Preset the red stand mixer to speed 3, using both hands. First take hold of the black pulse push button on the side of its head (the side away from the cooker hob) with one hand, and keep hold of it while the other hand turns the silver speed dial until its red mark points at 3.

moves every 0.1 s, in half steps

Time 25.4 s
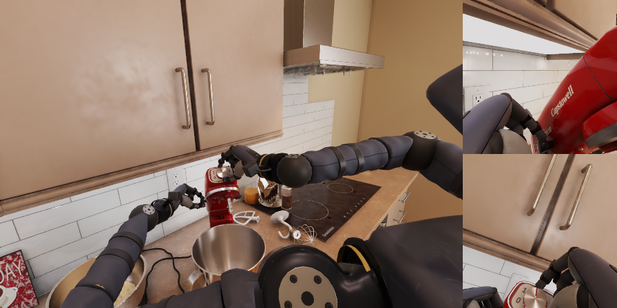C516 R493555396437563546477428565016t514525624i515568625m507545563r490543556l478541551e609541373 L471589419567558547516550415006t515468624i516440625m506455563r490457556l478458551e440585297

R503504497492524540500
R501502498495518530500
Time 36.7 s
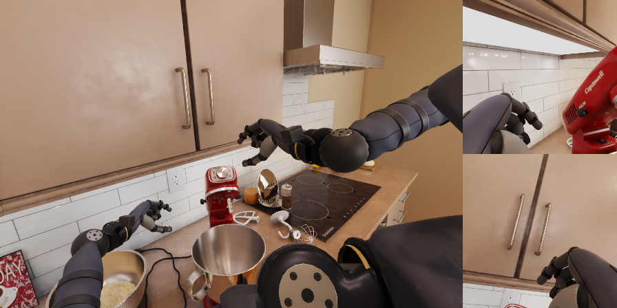C516 R507534375433558546486429569029t515516625i515577626m506544574r490540566l479539560e619508357 L447592398563560550517552416032t515486625i515421626m506456574r490460566l478461560e447596283

hold
hold
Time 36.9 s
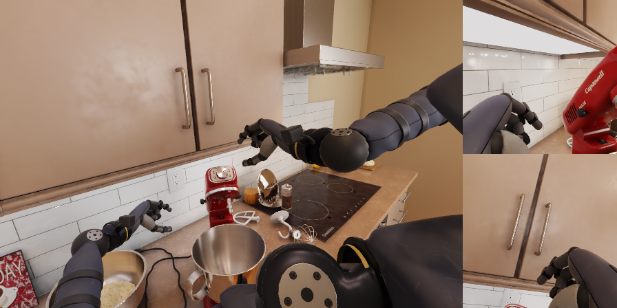C516 R507534375433558546486429569029t515516625i515577626m506544574r490540566l479539560e619508357 L447592398563560550517552416032t515486625i515421626m506456574r490460566l478461560e447596283

hold
hold
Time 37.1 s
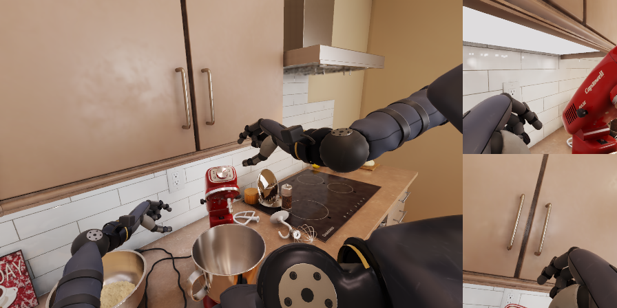C516 R507534375433558546486429569029t515516625i515577626m506544574r490540566l479539560e619508357 L447592398563560550517552416032t515486625i515421626m506456574r490460566l478461560e447596283

hold
hold
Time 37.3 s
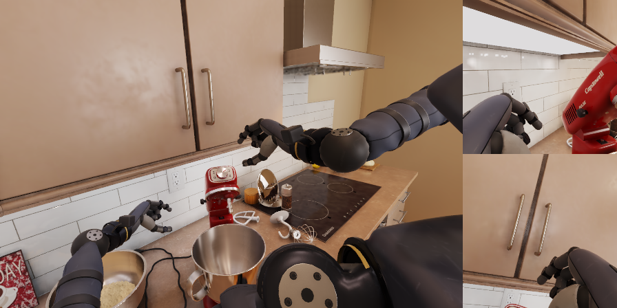C516 R507534375433558546486429569029t515516625i515577626m506544574r490540566l479539560e619508357 L447592398563560550517552416032t515486625i515421626m506456574r490460566l478461560e447596283

hold
hold
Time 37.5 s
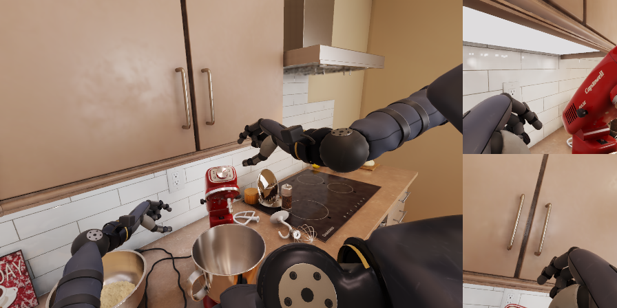C516 R507534375433558546486429569029t515516625i515577626m506544574r490540566l479539560e619508357 L447592398563560550517552416032t515486625i515421626m506456574r490460566l478461560e447596283

done
